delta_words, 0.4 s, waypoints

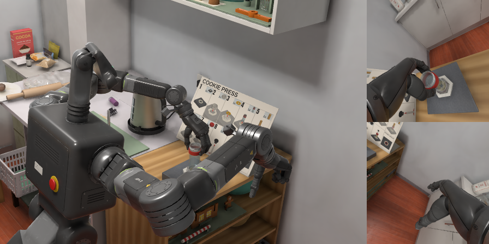R 267 784 1110, 0 100 0, 76 0 65, 96, tips 15 -12 123, 23 106 124, 6 106 125, -10 40 66, -21 39 60. L 89 967 1592, 0 100 -1, -85 1 53, 43, tips 15 -17 124, 24 -76 125, 6 -74 125, -10 -42 56, -22 -42 51. Base. Camera 1114, 2 47 88, 100 -4 0

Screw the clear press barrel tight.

R right 0t500500500i499500500m499500500r500500500l500500500 L right 1 down 2 near 1 cw 46 close 15t502470492i498515497m500514496r500500500l501500500 B500500500
